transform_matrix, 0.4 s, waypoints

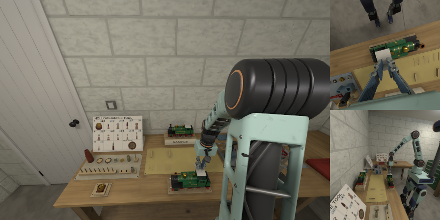R 406 -84 173, 1 0 -100, -1 100 0, 15. Base. Camera 10 132 761, 88 -3 -48, -3 -100 0
matrix: -1.000 -0.006 0.008 0.406 -0.006 1.000 0.004 -0.084 -0.008 0.004 -1.000 0.173; gripper: 0.015
base: 0.000 0.000 0.000

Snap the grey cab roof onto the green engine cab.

matrix: -1.000 -0.006 0.003 0.396 -0.006 1.000 -0.002 -0.094 -0.003 -0.002 -1.000 0.160; gripper: 0.007
